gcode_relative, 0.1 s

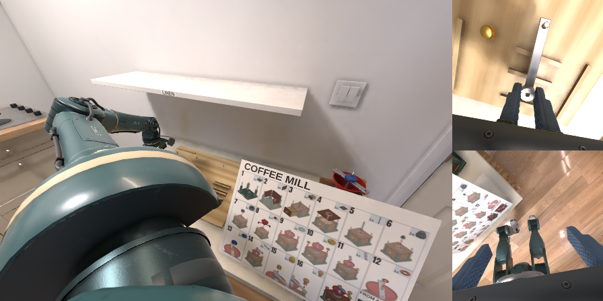R 391 -143 418, 0 0 -100, 0 -100 0, 110. L 136 751 64, -2 0 -100, -77 -63 1, 19. Base. Head 57 34. Camera 77 74 557, 45 69 -56, 84 -54 0

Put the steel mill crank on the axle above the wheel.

T2 G91 G1 X18.5 Y-9.8 Z2.7 A0.0 B-0.2 C3.0 S0.0
